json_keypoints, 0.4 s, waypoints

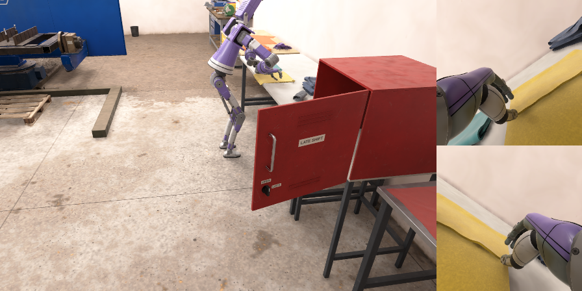R 420 -120 840, 59 0 -81, 81 0 59, 22, tips 15 28 124, 21 66 125, 4 65 125, -13 66 122. L 410 119 841, 59 0 -81, -81 1 -59, 22, tips 15 -28 124, 21 -65 125, 4 -65 125, -13 -66 121. Base. Camera -557 -2867 1742, 13 86 -50, 99 -15 0
{"right": {"points": [348.7, -120.1, 936.8, 402.5, -120.0, 827.4, 436.7, -119.9, 852.5], "thumb": [15.2, 28.0, 124.4], "index": [21.0, 65.5, 125.4], "middle": [4.3, 65.4, 125.2], "ring": [-12.5, 66.0, 121.6]}, "left": {"points": [338.6, 119.9, 938.2, 392.4, 119.6, 828.9, 426.6, 119.4, 853.9], "thumb": [14.9, -28.1, 124.0], "index": [21.1, -65.5, 125.3], "middle": [4.3, -65.3, 125.1], "ring": [-12.9, -66.1, 121.5]}, "base": [0.0, 0.0, 0.000]}

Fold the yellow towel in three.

{"right": {"points": [336.0, -120.6, 963.1, 376.9, -120.8, 847.3, 420.9, -120.7, 874.4], "thumb": [15.1, 22.5, 124.5], "index": [21.0, 70.1, 125.4], "middle": [4.3, 71.1, 125.1], "ring": [-12.5, 70.9, 121.6]}, "left": {"points": [331.1, 120.2, 964.2, 372.7, 119.6, 848.7, 416.4, 119.4, 876.0], "thumb": [14.8, -23.3, 124.0], "index": [21.2, -70.6, 125.3], "middle": [4.3, -70.4, 125.0], "ring": [-12.9, -71.2, 121.5]}, "base": [0.1, 0.0, 0.000]}
